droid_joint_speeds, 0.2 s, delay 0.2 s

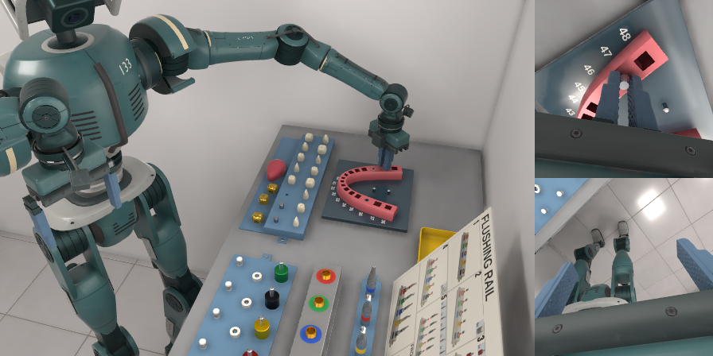R joints 126 54 -100 118 -62 98 -117, 358 -212 371, 0 0 -100, 0 -100 0, 110. L joints 77 66 -103 50 102 -67 -125, 449 609 56, 0 0 -100, 96 -29 0, 11. Torso joints 498. Base. Camera 997 -460 923, -54 58 -62, 74 67 -3

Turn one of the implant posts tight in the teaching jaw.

[0.00, 0.00, 0.00, 0.00, 0.00, 0.00, 0.00, 0.00, -0.07, 0.02, 0.12, 0.01, -0.05, -0.01, -1.11, 0.77, 0.000, 0.000, 0.000, 0.00]
